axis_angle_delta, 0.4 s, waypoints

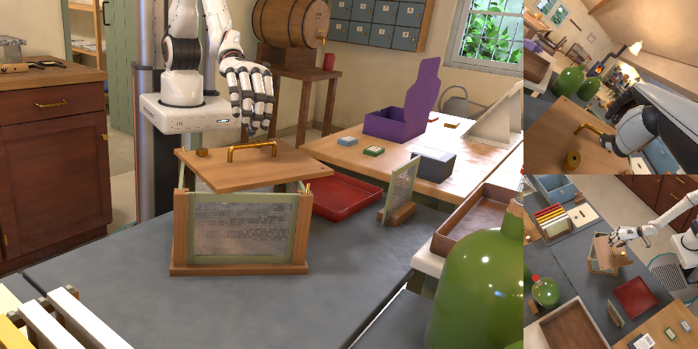R 678 -41 1001, 51 -15 -85, 85 -7 52, 35, tips 21 38 176, 30 95 178, 6 95 178, -18 95 173, -39 98 155. Base. Camera 1535 -537 1282, -79 48 -38, 49 87 8

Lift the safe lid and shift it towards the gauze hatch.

position: 0.7 -0.6 1.2; rotation: 0.11 0.95 0.29 15.0; gripper: 3.5; thumb: 0.0 0.0 0.0; index: 0.0 -0.1 -0.1; middle: 0.0 0.0 0.0; ring: 0.0 0.0 0.0; little: 0.0 0.0 0.0
base: 0.0 0.0 0.0
